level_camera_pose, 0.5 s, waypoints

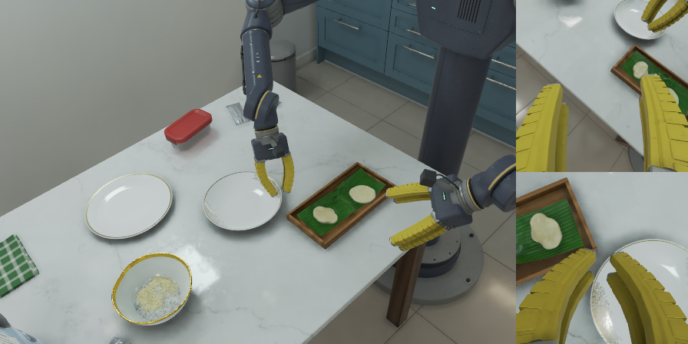R -30 889 849, 13 88 -45, -98 3 -21, 17. L 218 770 627, -74 63 23, 11 -23 97, 89. Camera 986, -7 69 72, 100 10 0
R493722462513588455402503479017 L555693407426563523511477597089

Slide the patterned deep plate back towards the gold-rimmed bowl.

R464725467492578437401501514012 L555693407426563523510477597088
